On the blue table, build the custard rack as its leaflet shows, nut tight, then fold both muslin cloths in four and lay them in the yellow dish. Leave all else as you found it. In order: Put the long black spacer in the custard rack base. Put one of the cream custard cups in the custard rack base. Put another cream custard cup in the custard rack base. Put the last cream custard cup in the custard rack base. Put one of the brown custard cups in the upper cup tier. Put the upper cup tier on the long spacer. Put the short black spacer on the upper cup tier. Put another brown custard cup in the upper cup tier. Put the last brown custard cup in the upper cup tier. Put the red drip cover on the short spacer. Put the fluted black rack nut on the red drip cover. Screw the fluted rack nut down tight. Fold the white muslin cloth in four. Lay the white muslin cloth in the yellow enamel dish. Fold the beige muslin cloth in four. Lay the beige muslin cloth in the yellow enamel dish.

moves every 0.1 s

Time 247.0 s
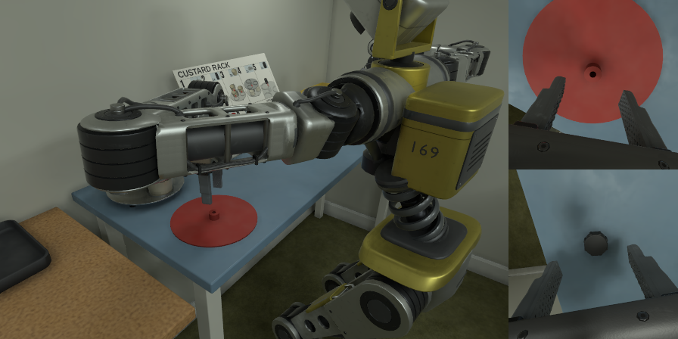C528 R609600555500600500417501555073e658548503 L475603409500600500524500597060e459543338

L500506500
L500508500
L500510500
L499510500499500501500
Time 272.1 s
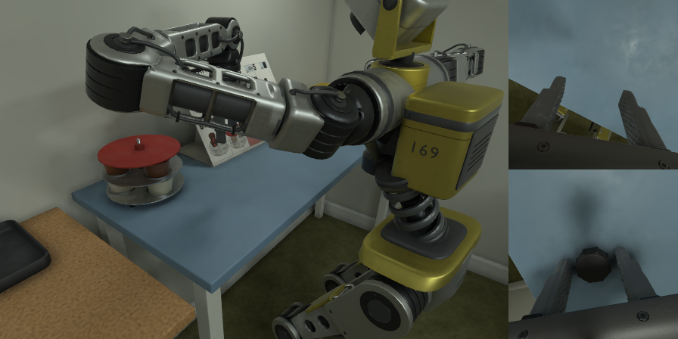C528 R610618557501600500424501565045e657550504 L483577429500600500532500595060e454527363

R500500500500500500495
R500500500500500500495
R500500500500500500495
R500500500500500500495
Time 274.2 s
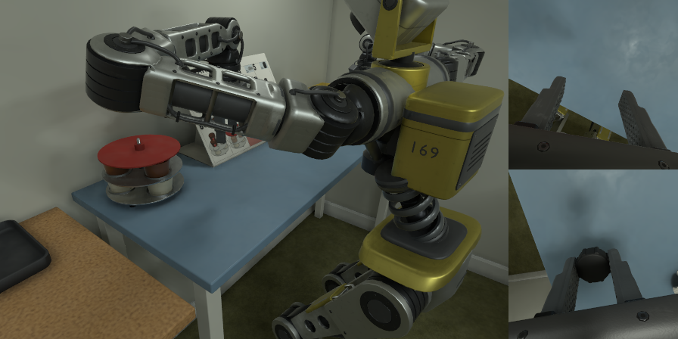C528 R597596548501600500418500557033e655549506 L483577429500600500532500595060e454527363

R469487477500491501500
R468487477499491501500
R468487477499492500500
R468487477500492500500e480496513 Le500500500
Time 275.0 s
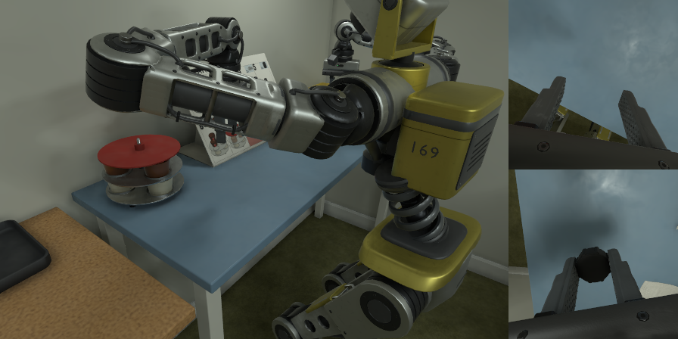C528 R569584528500600500406500534033e638547517 L483577429500600500532500595060e454527363

R468487477499492501500
R468487477500492500500
R469486477500492500500
R469486477500492501500e467486506
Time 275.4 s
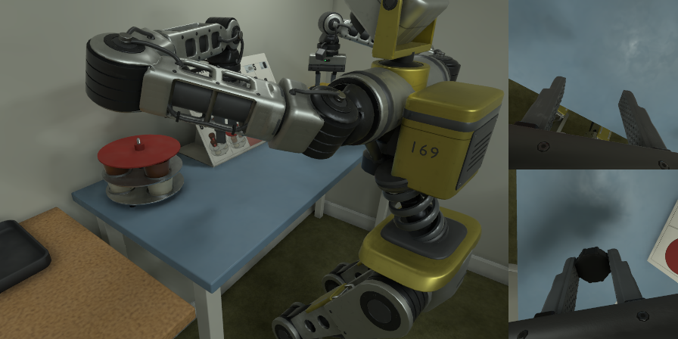C528 R555578518500600500402500521033e623545522 L483577429500600500532500595060e454527363

R469487477500492501500e470482504
R472489479500493500500e471482502
R476490482500493500500e476482500
R482493487500495500500e482486499
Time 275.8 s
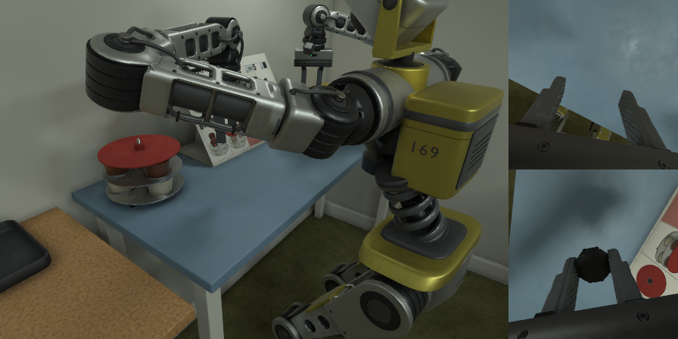C528 R542573508500600500400500510033e610537523 L483577429500600500532500595060e454527363

R488495491499497500500
R494497496
R498499499500499501500
R500500500
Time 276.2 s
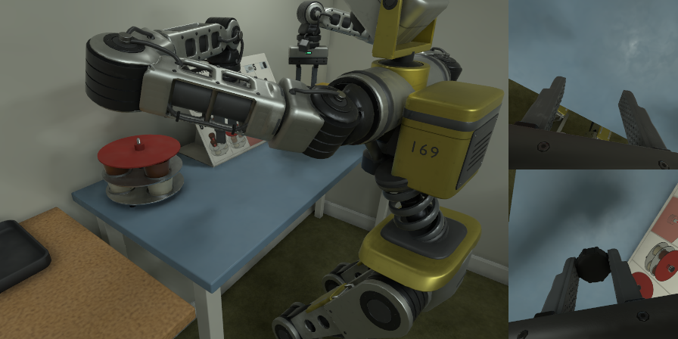C528 R539571506499600499400499507033e607535523 L483577429500600500532500595060e454527363

hold
hold
B500500506
B500500515
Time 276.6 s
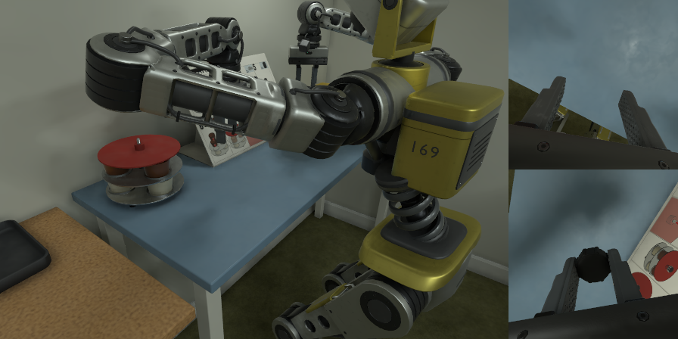C528 R538571506499600499400499506033e606535523 L483577428500600500531500595060e454527362

B500500526
R499500499 L500500499 B500500537
B500500547
B500500555
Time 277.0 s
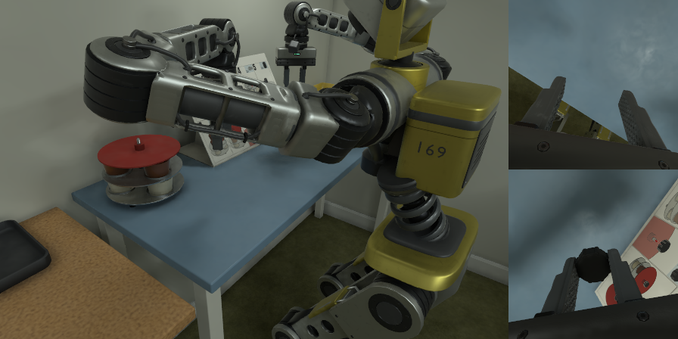C528 R527571501499600499400499495033e593535526 L481577418500600500521500598060e460527349

R499500500 B500500562
L500500499 B500500568
B500500572
B500500575
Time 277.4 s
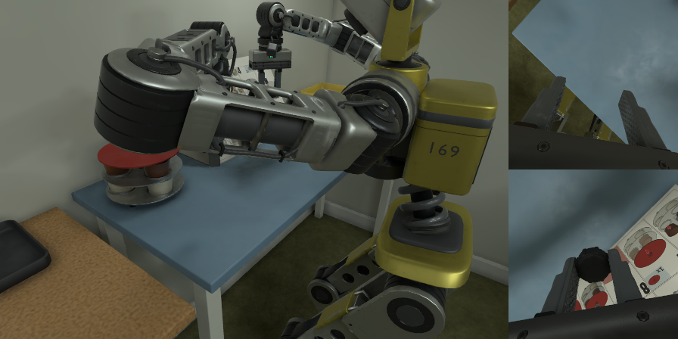C528 R508571490499600499403499475033e567535527 L480577398500600500500500600060e473527327

B500500577
B500500577
B500500575
B500500572
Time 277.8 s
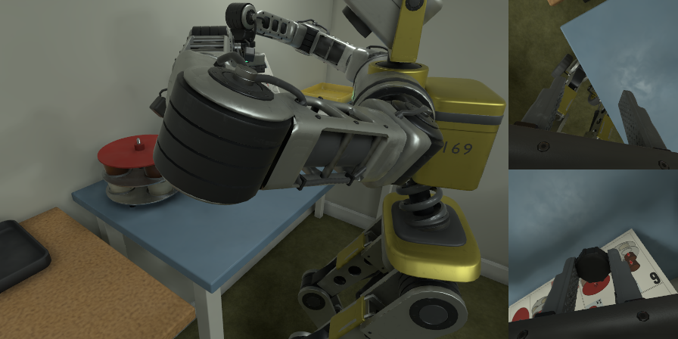C528 R489571472500600499412499453033e538535522 L483577376500600500477500597060e494527305

B500500568
B500500562
B500500554
B500500545
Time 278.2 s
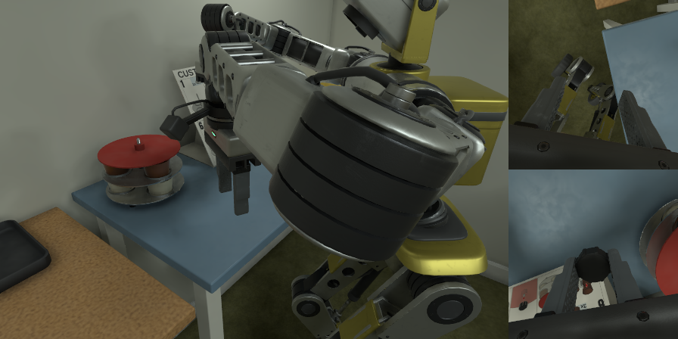C528 R479571456500600499421499438033e516535513 L489577361500600501460500592060e514527291

B500500536
R500500501 L499500501 B500500526
B500500515
R501500501
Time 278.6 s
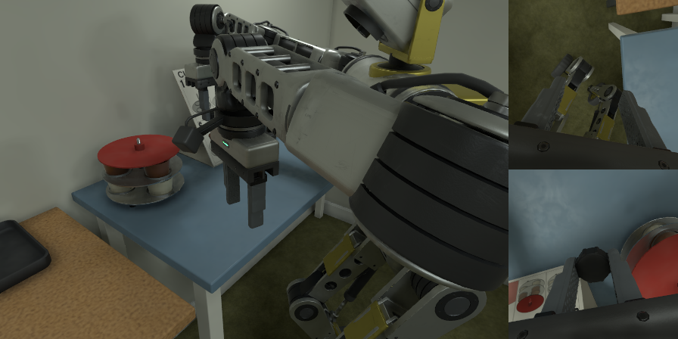C528 R474571446500600499428499430033e507535508 L494577353500600501451500587060e524527287

R501500501
hold
hold
R492500499
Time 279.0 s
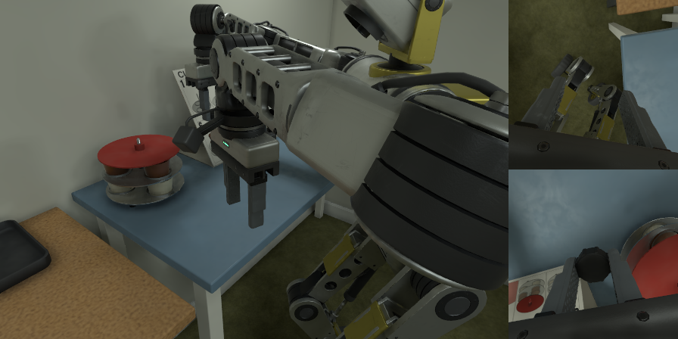C528 R474571446500600499428499430033e507535508 L494577353500600500451500587060e523527287

R483500499
R475500499
R471500498500499500500
R469501498
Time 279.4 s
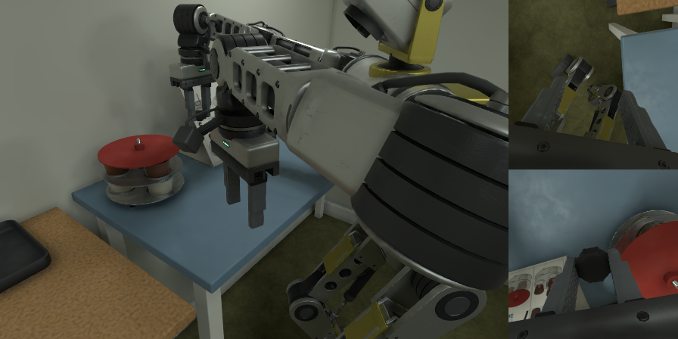C528 R464571446500600499429500430033e503535504 L494577353500600500451500587060e523527287

R468501498
R468500498501499501500
R468499498
R468500498500499501500
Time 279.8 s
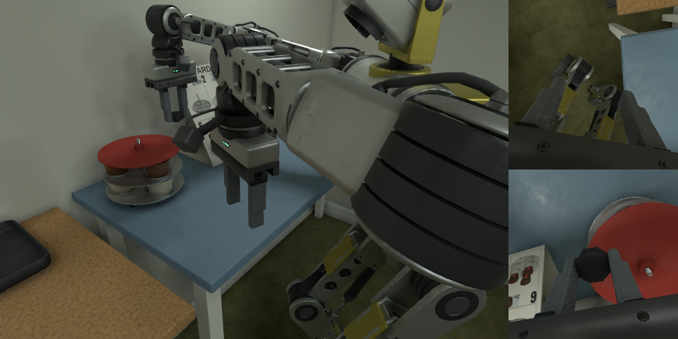C528 R450571445500600500429500429033e498535496 L494577353500600500451500587060e523527287

R468500498
R469500498
R469500498500499500500
R472500499
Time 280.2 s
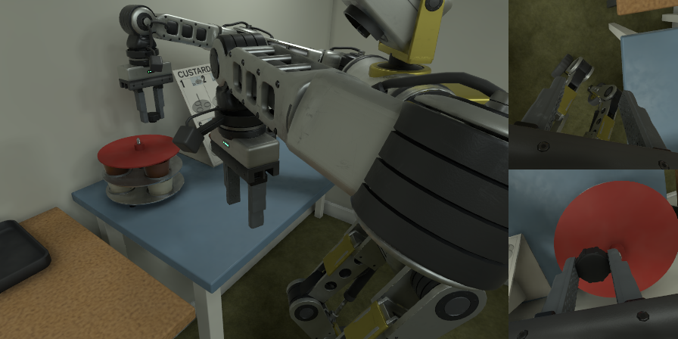C528 R437571445500600499430500429033e492534485 L494577353500600500451500587060e523527287

R476500499
R481499499501500501500
R487499499
R493500499
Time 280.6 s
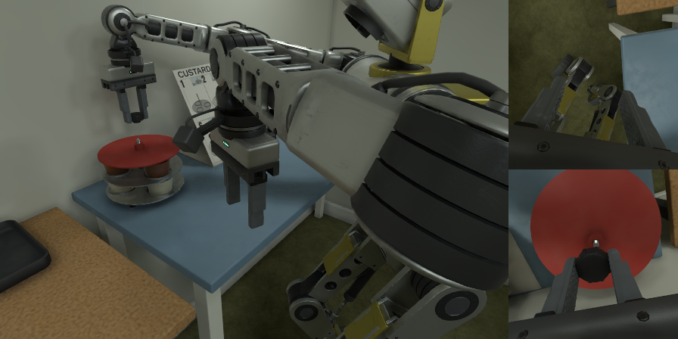C528 R428571444500600500430500428033e490533476 L494577353500600500451500587060e523527287

R498500500
hold
hold
R500503500
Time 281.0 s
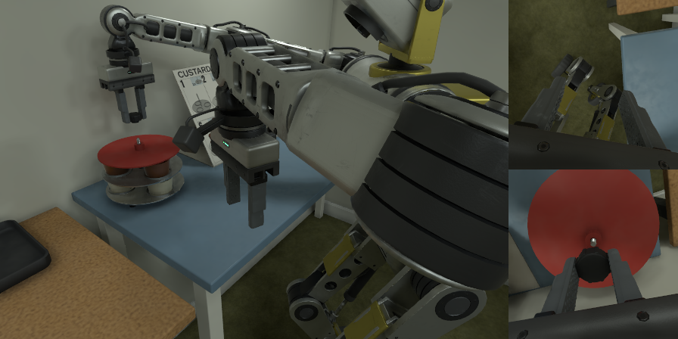C528 R427571444500600500430500428033e490533475 L494577353500600500451500587060e523527287

R500506500
R500509500
R500510500
R500511500
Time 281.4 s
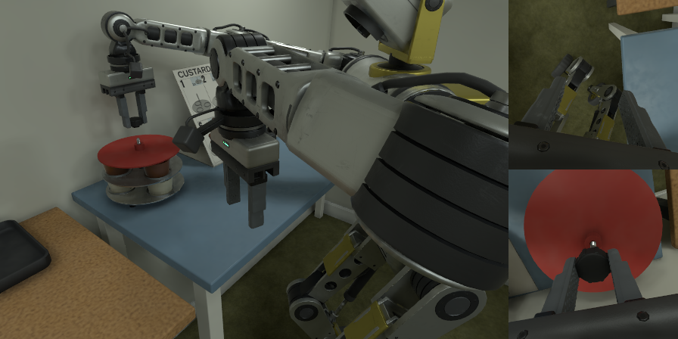C528 R427575444500600500430500428033e489535476 L494577353500600500451500587060e523527287

R500511500499499500500
R500510500
R500509500
R500507500
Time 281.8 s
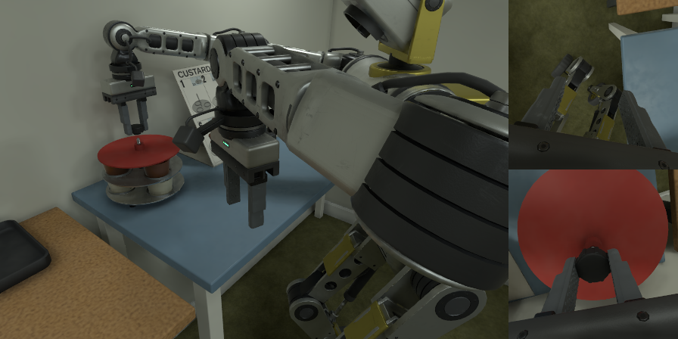C528 R427580444500600499431500428033e489538478 L494577353500600500451500587060e523527287

R500504500
hold
hold
hold
R500501500
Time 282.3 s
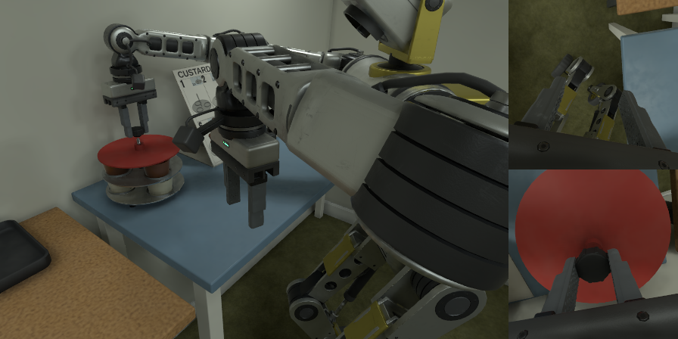C528 R427581444500600499431500428033e489538478 L494577353500600500451500587060e523527287

hold
R501501500
R501502500501500500500
R500502500
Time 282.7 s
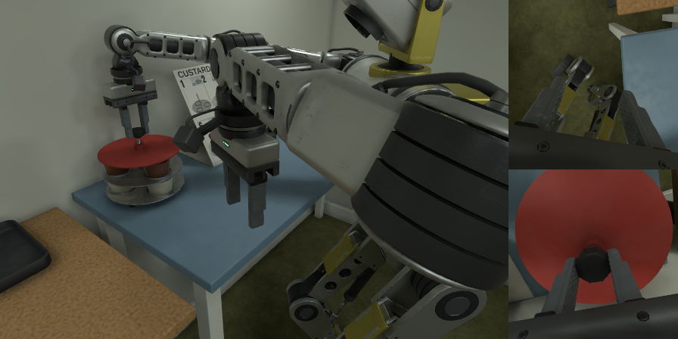C528 R427581444500600500431500428033e489538478 L494577353500600500451500587060e523527287

R500502500
R500502500
R500502500
R500502500
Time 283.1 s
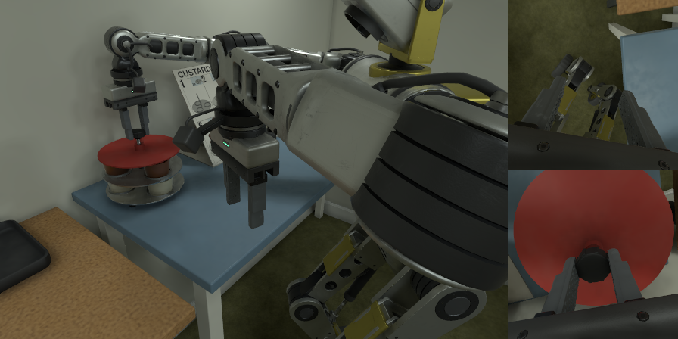C528 R427582444500600500431500428033e489539478 L494577353500600500451500587060e523527287

R500502500
R500502500
R500502500
R500502500
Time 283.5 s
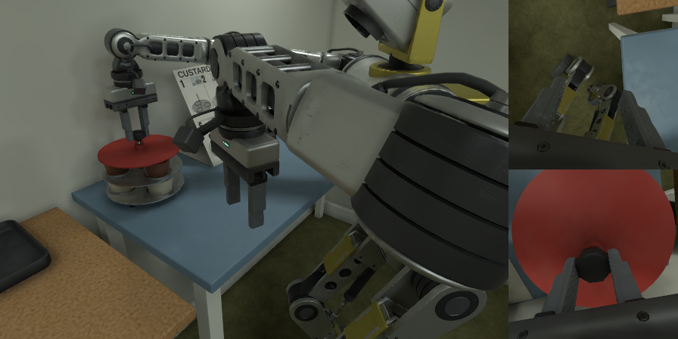C528 R427583444500600500431500428033e489539478 L494577353500600500451500587060e523527287

R500502500
R500502500
R500502500
R500502500
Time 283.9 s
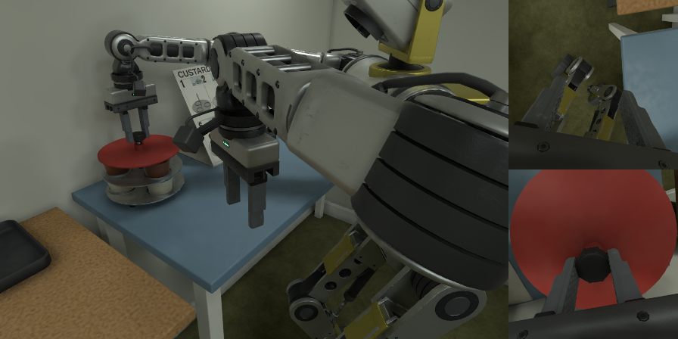C528 R427584444500600500431500428033e489540478 L494577353500600500451500587060e523527287

R500502500
R500502500
hold
R500501500
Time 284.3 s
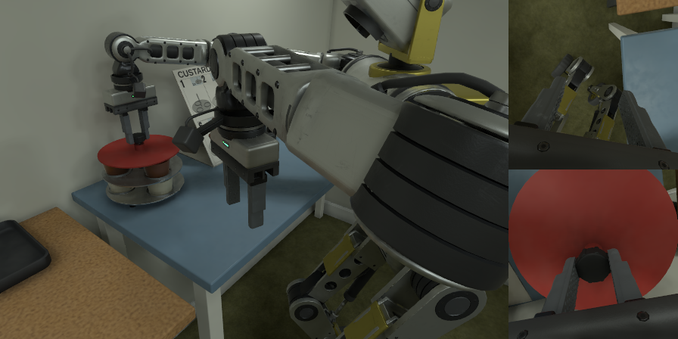C528 R427585444500600500431500428033e489540478 L494577353500600500451500587060e523527287

R500500500
hold
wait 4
R501500500500508500500
R501500500500526500500
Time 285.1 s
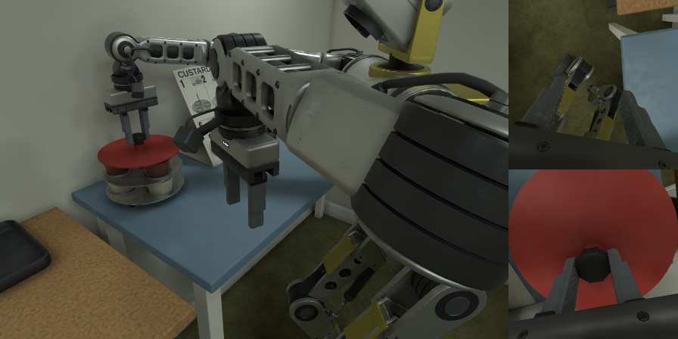C528 R427585444500600500424500435033e489540478 L494577353500600500451500587060e523527287

R501501500500541500500
R501501500500547500500
R501501500500548500500
R501501500500548500500
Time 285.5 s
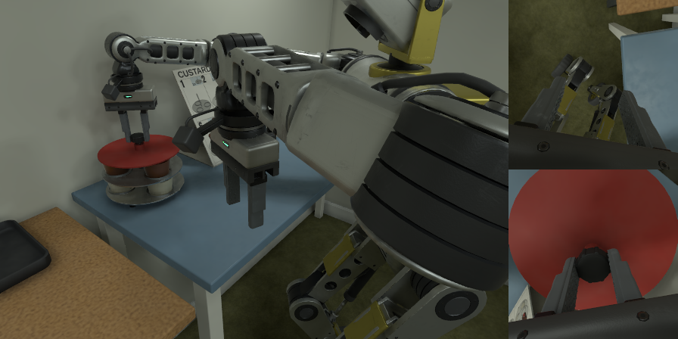C528 R427585444500600500400500499033e489540478 L494577353500600500451500587060e523527287

R501502500500548500500
R501502500500547500500
R501502500500547500500
R501502501500548500500
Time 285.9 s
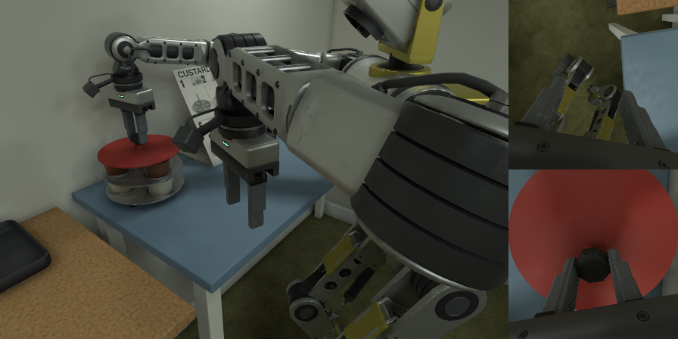C528 R427585444500600500424500565033e489540478 L494577353500600500451500587060e523527287

R501502501500548500500
R501502500500548500500
R501502500500548500500
R501502500500548500500
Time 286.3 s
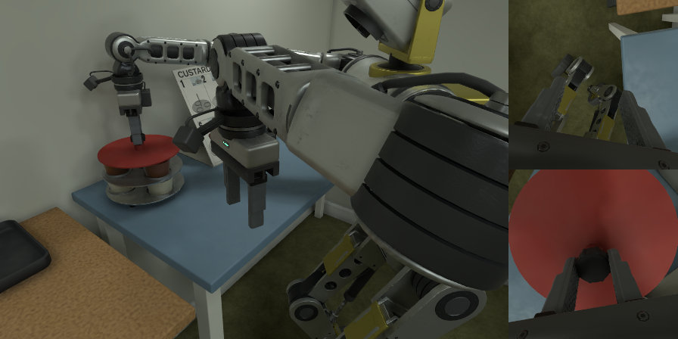C528 R427585444500600500486500599033e489540479 L494577353500600500451500587060e523527287

R501501500500547500500
R501502500500547500500
R501502500500548500500
R501502500500548499500
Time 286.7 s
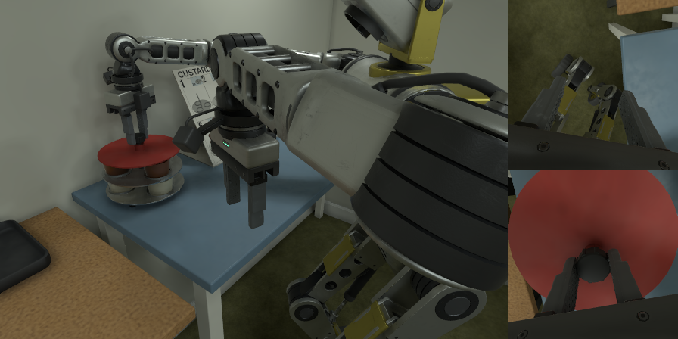C528 R427585444499600500554500584033e489540479 L494577353500600500451500587060e523527287

R501501500500548499500
R501501500500548500500
R501502500500547500500
R501502500500547499500
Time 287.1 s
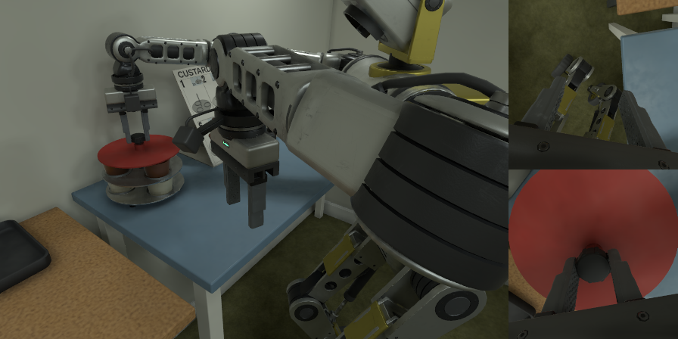C528 R427585444499600500593500536033e489540479 L494577353500600500451500587060e523527287

R501501500500547499500
R501501500500541500500
R501501500500524500500
hold
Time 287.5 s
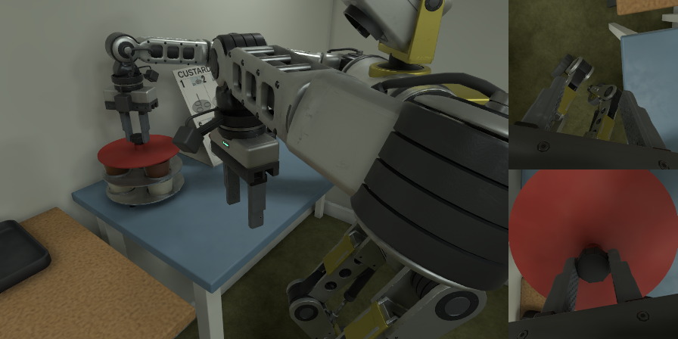C528 R427585444500600500598500480033e489540479 L494577353500600500451500587060e523527287

hold
R501501500500500500507
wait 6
R500500500500500500518
hold
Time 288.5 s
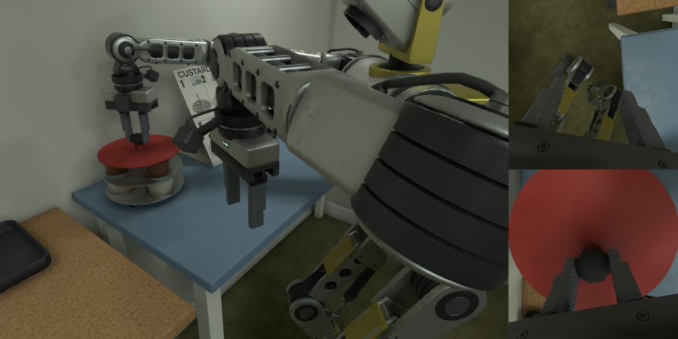C528 R427585444500600500598500479041e489540479 L494577353500600500451500587060e523527287

hold
hold
hold
R500500500500492500500
R500500500500470500500
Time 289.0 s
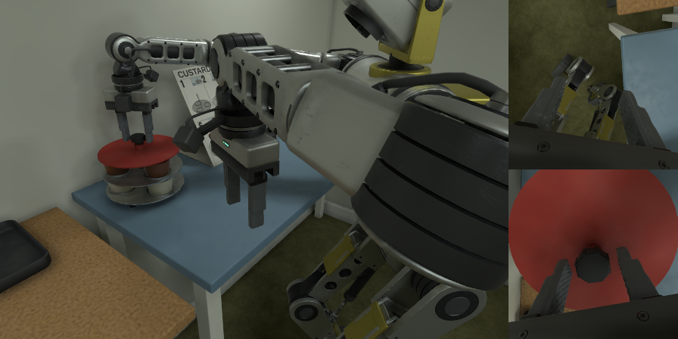C528 R427585444500600500599500484051e489540479 L494577353500600500451500587060e523527287

R500500500500450500500
R500500500500443500500
R500500500500441500500
R500500500500441500500
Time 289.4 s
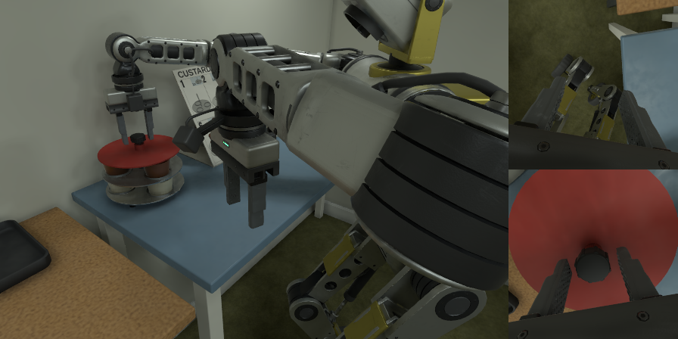C528 R427585444500600500579500561051e489540479 L494577353500600500451500587060e523527287

R499500500500441500500
R499500500500441500500
R500500500500441500500
R501500500500441500500
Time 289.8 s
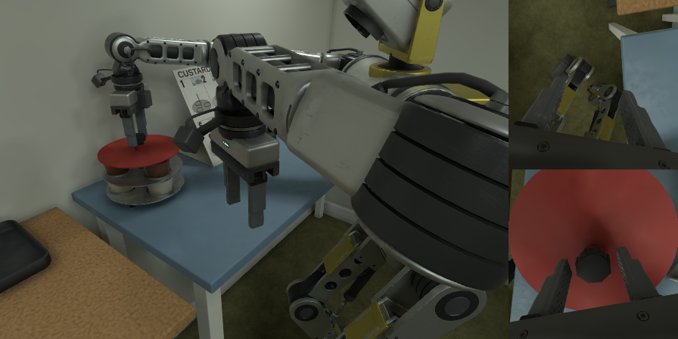C528 R427585444500600500502500600051e489541478 L494577353500600500451500587060e523527287

R501500500500441500500
R500500500500441500500
R500500500500441500500
R500500500500441500500
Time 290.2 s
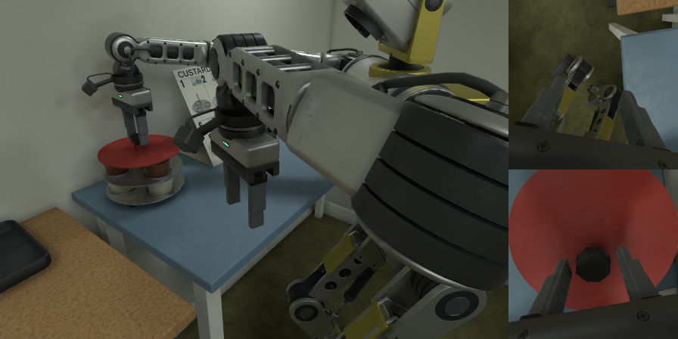C528 R427585444500600500423500564051e489541478 L494577353500600500451500587060e523527287

R500500500500449500500
R500500500500471500500
hold
R500500500500499500500
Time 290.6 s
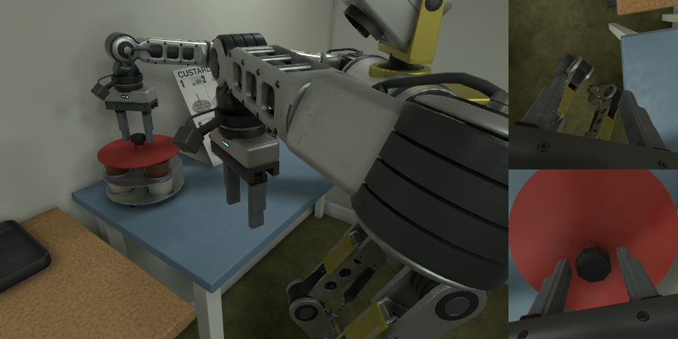C528 R427585444500600500402500521051e489541478 L494577353500600500451500587060e523527287

hold
hold
R500500500500500500497
hold
R500500500500500500497
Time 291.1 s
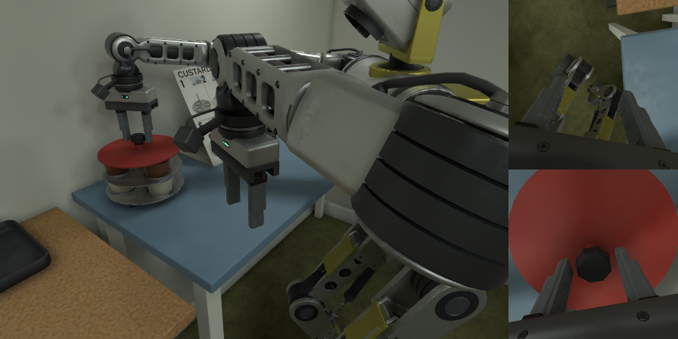C528 R427585444500600500402500520045e489541478 L494577353500600500451500587060e523527287

hold
R500500500500500500497
hold
R500500500500500500497
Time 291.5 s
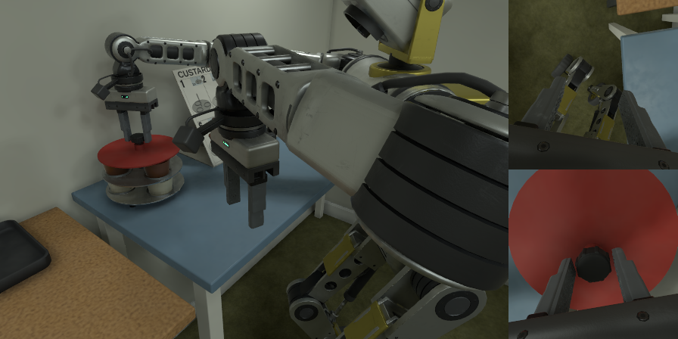C528 R427585444500600500402500520039e489541478 L494577353500600500451500587060e523527287

hold
R500500500500500500497
hold
R500500500500500500497
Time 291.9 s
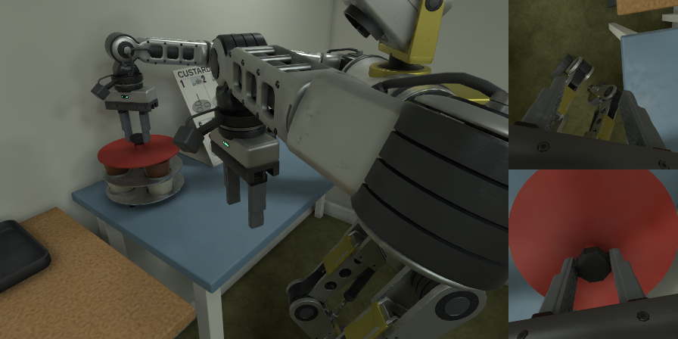C528 R427585444500600500402500520036e489541478 L494577353500600500451500587060e523527287

hold
R500500500500500500497
hold
R500500500500500500497
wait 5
R500500500500502500500
R500500500500508500500
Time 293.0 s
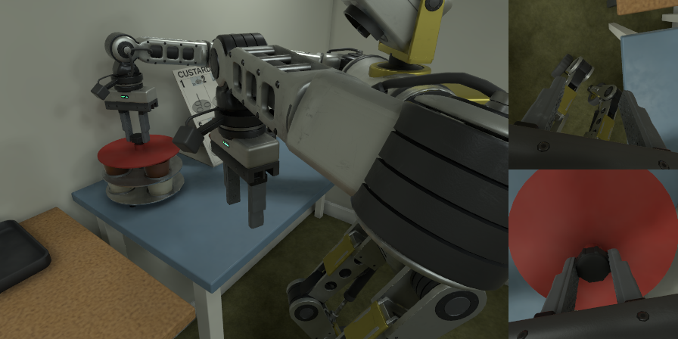C528 R427585444500600500402500522033e489541478 L494577353500600500451500587060e523527287

R500500500500513500500
R500500500500515500500
R500500500500515500500
R500500500500515500500
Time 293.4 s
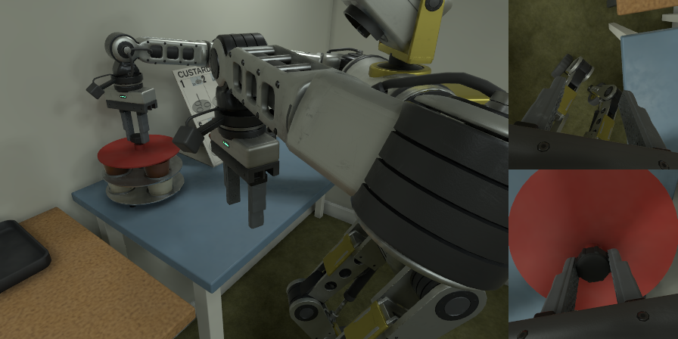C528 R427585444500600500409500542033e489541478 L494577353500600500451500587060e523527287

R500500500500515500500
R500500500500515500500
R500500500500515500500
R500500500500515500500
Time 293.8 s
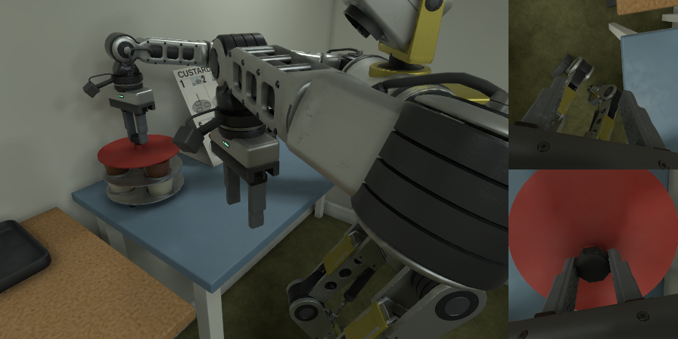C528 R427585444500600500421500562033e489541478 L494577353500600500451500587060e523527287

R500500500500516500500
R500500500500516500500
R500500500500515500500
R500500500500515500500
